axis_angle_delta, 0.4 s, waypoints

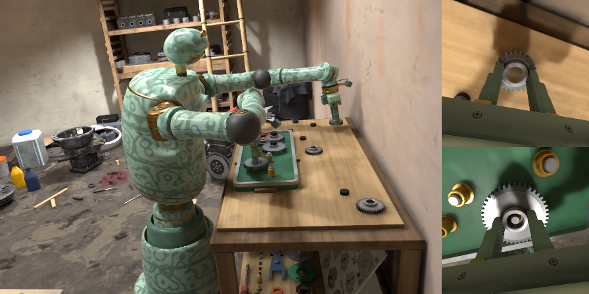R 372 -120 77, -1 0 -100, -4 -100 0, 33. L 707 299 68, 16 1 -99, 10 -100 0, 33. Base. Camera 470 -1356 617, -16 92 -36, 99 13 -11

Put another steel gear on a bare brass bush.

right position: -0.1 -0.1 -2.3; rotation: -0.16 -0.81 0.57 0.1; gripper: 4.8
left position: 0.0 -0.1 2.8; rotation: 0.77 0.61 -0.19 0.2; gripper: 2.3
base: 0.0 0.0 0.0
